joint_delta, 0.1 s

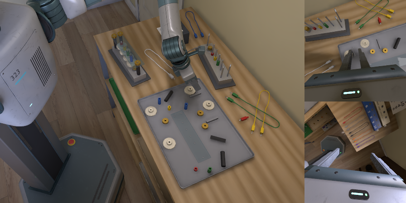R joints 22 131 -9 118 131 -87 15, 332 -502 1228, 0 0 -100, 0 -100 0, 128. L joints 99 49 -119 119 -122 74 107, 607 318 879, 37 21 -91, 49 -87 0, 26. Torso joints 699. Base. Camera 643 -458 1789, -17 57 -80, 97 26 -2

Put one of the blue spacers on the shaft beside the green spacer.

R500501501498502498499500 L471440505528480531589500 T498 B500500500
